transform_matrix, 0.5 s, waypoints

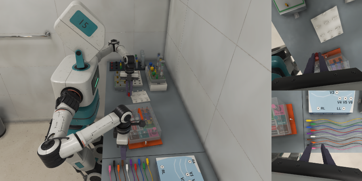R 340 -379 169, 0 0 -100, -2 -100 0, 39. L 332 197 109, -1 -20 -98, 100 -2 -1, 16. Base. Camera 398 -1009 994, -1 82 -58, 100 3 2
right matrix: 1.000 -0.023 0.005 0.340 -0.023 -1.000 -0.002 -0.379 0.005 0.002 -1.000 0.169; gripper: 0.039
left matrix: 0.017 1.000 -0.013 0.332 0.979 -0.020 -0.205 0.197 -0.205 -0.009 -0.979 0.109; gripper: 0.016
base: 0.000 0.000 0.000

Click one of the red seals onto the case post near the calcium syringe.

right matrix: 1.000 -0.023 0.004 0.340 -0.023 -1.000 -0.001 -0.378 0.004 0.001 -1.000 0.168
left matrix: -0.223 0.974 0.047 0.379 0.952 0.228 -0.204 0.128 -0.209 -0.001 -0.978 0.099; gripper: 0.000
